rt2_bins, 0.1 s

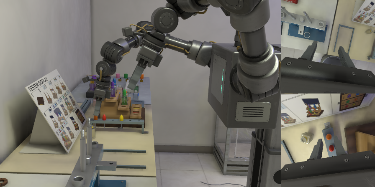R 638 -162 97, 21 0 -98, 0 -100 0, 32. L 456 290 333, 43 0 -91, 0 -100 0, 62. Base. Camera 416 1228 529, 2 -97 -24, -100 -2 2

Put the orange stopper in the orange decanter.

0 128 128 123 128 128 128 182 128 128 128 128 128 128 112 128 128 128
